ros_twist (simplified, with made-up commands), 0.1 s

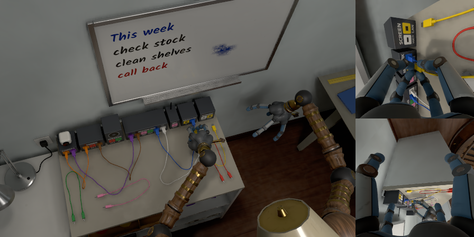R 743 -405 95, 9 49 -86, -59 73 36, 195, tips 0 -110 179, 109 0 179, 0 109 179, -109 0 179. L 814 -47 70, 80 -11 -59, -50 -67 -55, 17, tips 0 22 178, 15 0 174, 0 -14 174, -21 -3 178. Base. Camera 67 357 1755, 44 -17 -88, -29 -96 4

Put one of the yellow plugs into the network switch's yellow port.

right_twist: {linear: {x: 0.000, y: 0.000, z: 0.000}, angular: {x: 0.00, y: 0.00, z: 0.00}}
right_gripper: {position: 0.195}
right_thumb: {thumb_x: 0.000, thumb_y: 0.000, thumb_z: 0.000}
right_index: {index_x: 0.000, index_y: 0.000, index_z: 0.000}
right_middle: {middle_x: 0.000, middle_y: 0.000, middle_z: 0.000}
right_ring: {ring_x: 0.000, ring_y: 0.000, ring_z: 0.000}
left_twist: {linear: {x: 0.015, y: 0.061, z: -0.025}, angular: {x: -0.03, y: -0.04, z: 0.09}}
left_gripper: {position: 0.000}
left_thumb: {thumb_x: 0.000, thumb_y: 0.000, thumb_z: 0.000}
left_index: {index_x: 0.000, index_y: 0.000, index_z: 0.000}
left_middle: {middle_x: 0.000, middle_y: 0.000, middle_z: 0.000}
left_ring: {ring_x: 0.000, ring_y: 0.000, ring_z: 0.000}
cmd_vel: {linear: {x: 0.000, y: 0.000}, angular: {z: 0.00}}
